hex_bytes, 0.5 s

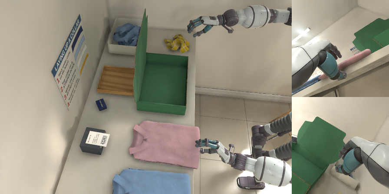R 307 1037 1301, -71 70 -9, -70 -71 -9, 35, tips 21 30 153, 30 85 154, 6 86 155. L 298 1274 608, -97 18 15, 18 98 -2, 65, tips 22 -17 153, 30 -100 155, 6 -104 154. Base. Camera 1290, 0 80 60, 100 0 0

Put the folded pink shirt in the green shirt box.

800800800800800800B328008008008008008008008008008008008008008008008958007467F580087A7F48018487F4800800800
